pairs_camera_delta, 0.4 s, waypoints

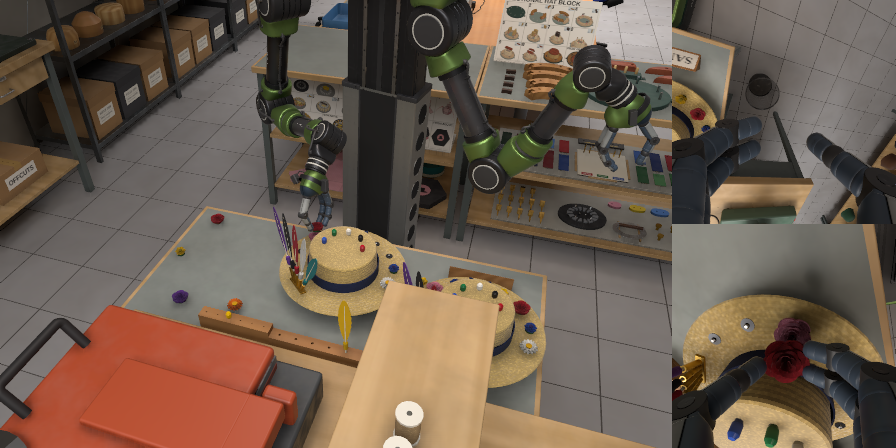R -55 -3 1548, 4 92 40, 61 -33 72, 31, tips 0 -24 145, 12 25 146, -12 24 146. L 645 -141 1247, 23 84 49, 97 -13 -23, 40, tips 0 29 146, 12 -28 146, -12 -28 146. Base. Camera 1086, -1 -78 -62

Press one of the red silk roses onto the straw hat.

R: position x=+132 y=-20 z=+2 rotation rx=+3.6 ry=-7.6 rz=-4.8 grip=-15 thumb thumb_x=+0 thumb_y=+14 thumb_z=-4 index index_x=+0 index_y=-12 index_z=-3 middle middle_x=+0 middle_y=-12 middle_z=-3 | L: position x=+0 y=+0 z=+0 grip=-1 thumb thumb_x=+0 thumb_y=+0 thumb_z=+0 index index_x=+0 index_y=+0 index_z=+0 middle middle_x=+0 middle_y=+0 middle_z=+0 | base forward=+0 left=+0 turn_left=+0.0
